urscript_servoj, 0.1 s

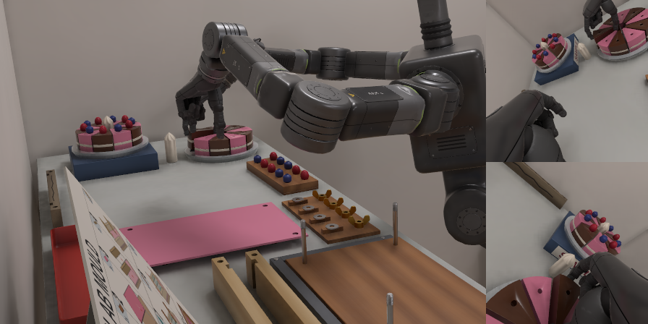R joints 98 27 -78 76 76 -59 15, 662 -56 932, 9 7 -99, 80 59 12, 43, tips 15 7 124, 15 85 126, 6 45 63, -10 43 56, -22 41 51. L joints 112 63 -79 105 93 -74 15, 516 258 1012, 0 0 -100, -87 49 0, 53, tips 15 -1 124, 15 -93 125, 6 -44 74, -10 -40 66, -21 -39 59. Torso joints 187. Base. Camera -24 1548 1337, 32 -90 -28, -95 -32 -7
servoj([1.7061, 0.4703, -1.3546, 1.3346, 1.3193, -1.0220, 0.2600]) # right
rq_move(140) # right
set_thumb([0.015, 0.007, 0.124]) # right
set_index([0.015, 0.085, 0.126]) # right
set_middle([0.006, 0.045, 0.063]) # right
set_ring([-0.010, 0.043, 0.056]) # right
set_little([-0.022, 0.041, 0.051]) # right
servoj([1.9509, 1.1027, -1.3715, 1.8363, 1.6175, -1.2961, 0.2575]) # left
rq_move(116) # left
set_thumb([0.015, -0.001, 0.124]) # left
set_index([0.015, -0.093, 0.125]) # left
set_middle([0.006, -0.044, 0.074]) # left
set_ring([-0.010, -0.040, 0.066]) # left
set_little([-0.021, -0.039, 0.059]) # left
set_torso([0.187])
set_base([0.000, 0.000, 0.0000])

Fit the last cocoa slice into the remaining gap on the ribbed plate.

servoj([1.6888, 0.4771, -1.3588, 1.3479, 1.3047, -1.0088, 0.2679]) # right
rq_move(181) # right
set_thumb([0.015, 0.019, 0.124]) # right
set_index([0.016, 0.074, 0.125]) # right
set_little([-0.021, 0.041, 0.051]) # right
rq_move(115) # left
set_thumb([0.015, 0.000, 0.124]) # left
set_ring([-0.010, -0.040, 0.065]) # left
set_little([-0.021, -0.039, 0.060]) # left
set_base([0.000, 0.000, -0.0002])
